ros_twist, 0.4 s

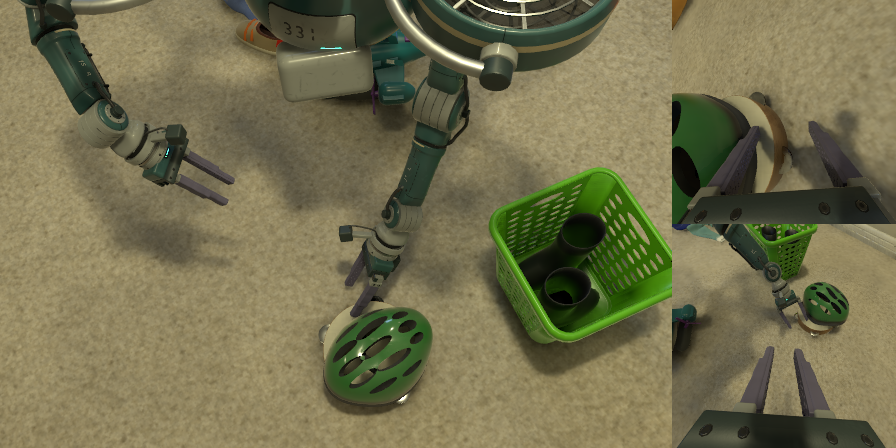R 288 -139 338, -4 64 -76, 100 0 -5, 28. L 338 90 48, 49 -32 -81, -85 -35 -38, 71. Camera 726 217 1344, -38 -14 -92, -23 97 -5

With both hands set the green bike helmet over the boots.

right_twist: {linear: {x: 0.000, y: 0.000, z: 0.000}, angular: {x: 0.00, y: 0.00, z: 0.00}}
right_gripper: {position: 0.028}
left_twist: {linear: {x: -0.001, y: -0.002, z: -0.004}, angular: {x: 0.00, y: 0.00, z: 0.00}}
left_gripper: {position: 0.070}
